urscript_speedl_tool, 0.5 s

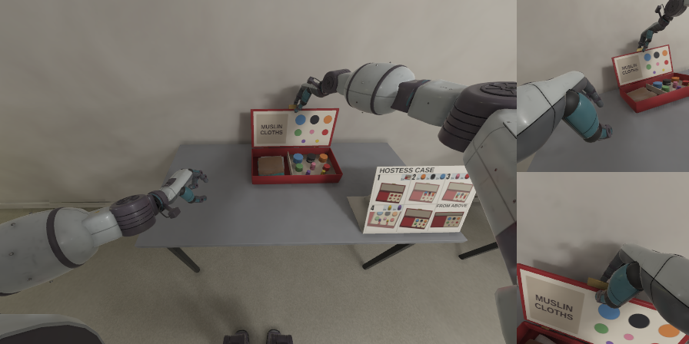R 200 439 857, -40 91 13, 0 -14 99, 9, tips 21 37 154, 23 79 155, 9 54 93. L -210 535 397, 40 84 35, 2 38 -93, 30, tips 21 -23 153, 22 -93 155, 9 -54 93. Base. Head 0 48. Camera 733, 0 74 67, 100 0 0

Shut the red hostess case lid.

speedl(in_tool([0.003, -0.026, -0.008, -0.05, -0.04, -0.03]), a=5) # right
rq_move(235) # right
set_thumb([0.000, 0.000, 0.000]) # right
set_index([0.000, 0.000, 0.000]) # right
set_middle([0.000, 0.000, 0.000]) # right
speedl(in_tool([0.000, 0.000, 0.000, 0.00, 0.00, 0.00]), a=5) # left
rq_move(191) # left
set_thumb([0.000, 0.000, 0.000]) # left
set_index([0.000, 0.000, 0.000]) # left
set_middle([0.000, 0.000, 0.000]) # left
set_base([0.000, 0.000, 0.000])
set_head([0.00, 0.00])
